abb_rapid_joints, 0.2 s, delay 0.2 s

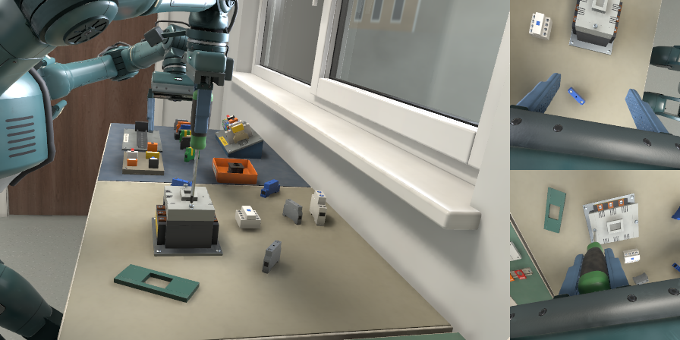R joints 134 25 -107 90 129 -94 54, 422 -92 241, -1 1 -100, -11 99 1, 29. L joints 104 58 -80 116 119 -81 -23, 385 144 174, 3 -46 -89, -100 -8 1, 96. Torso joints 244. Base. Camera 377 -850 402, 19 94 -29, 98 -16 12
T_ROB_R: MoveAbsJ [133.7,25.3,-106.8,90.1,129.3,-94.0,54.1], vmax, fine, tool0;
T_ROB_R: g_MoveTo 28.7;
T_ROB_L: MoveAbsJ [104.4,58.1,-79.8,116.1,118.7,-81.2,-23.3], vmax, fine, tool0;
T_ROB_L: g_MoveTo 95.5;
Set_torso [244.1];
Set_base [0.0,0.0,0.0];

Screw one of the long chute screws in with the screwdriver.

T_ROB_R: MoveAbsJ [127.5,26.4,-97.8,90.6,123.7,-98.8,5.2], vmax, fine, tool0;
T_ROB_R: g_MoveTo 0.0;
T_ROB_L: MoveAbsJ [104.4,58.2,-79.8,116.2,118.7,-81.2,-23.3], vmax, fine, tool0;
